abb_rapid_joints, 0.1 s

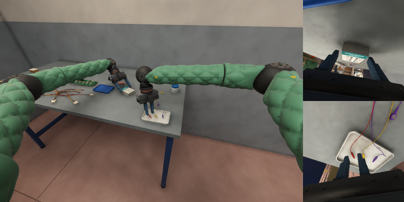R joints 95 18 -96 102 -77 94 48, 654 92 34, -19 -14 -97, 59 -81 0, 22. L joints 89 43 -95 65 135 -93 -101, 901 312 31, -37 -60 -71, 85 -52 0, 78. Torso joints 542. Camera 153 15 477, 80 11 -59, 13 -99 0
T_ROB_R: MoveAbsJ [94.8,17.7,-96.2,102.4,-76.9,93.6,47.8], vmax, fine, tool0;
T_ROB_R: g_MoveTo 22.4;
T_ROB_L: MoveAbsJ [88.7,42.9,-94.8,64.8,135.0,-92.6,-101.1], vmax, fine, tool0;
T_ROB_L: g_MoveTo 77.5;
Set_torso [541.7];

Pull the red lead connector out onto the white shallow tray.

T_ROB_R: MoveAbsJ [96.8,17.9,-94.5,102.4,-74.6,95.5,47.9], vmax, fine, tool0;
T_ROB_L: MoveAbsJ [90.6,42.5,-94.4,61.8,135.5,-95.9,-101.5], vmax, fine, tool0;
